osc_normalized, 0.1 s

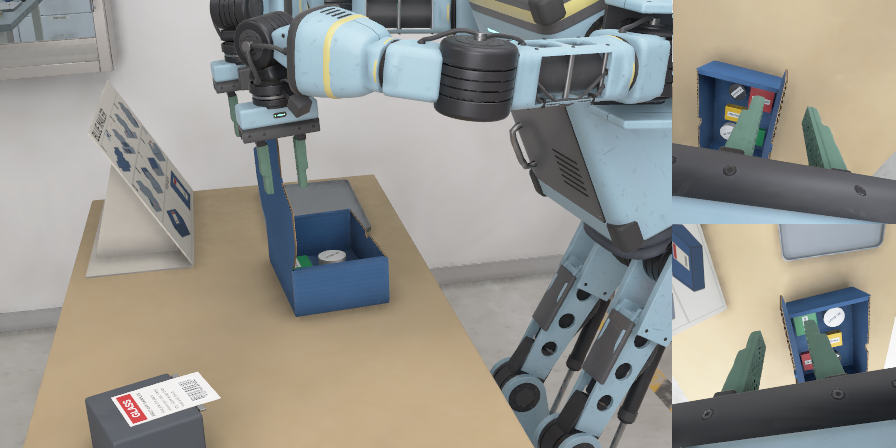R 564 -162 1042, -4 0 -100, -100 2 4, 40. L 570 155 1041, -5 1 -100, 100 0 -5, 39. Base. Camera 809 1463 1487, -22 -91 -36, -97 25 -5

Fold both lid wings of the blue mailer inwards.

[-0.001, 0.004, -0.022, -0.004, -0.005, 0.007, 0.28, -0.002, -0.003, -0.022, 0.000, 0.000, -0.007, 0.29, 0.000, 0.000, 0.000]
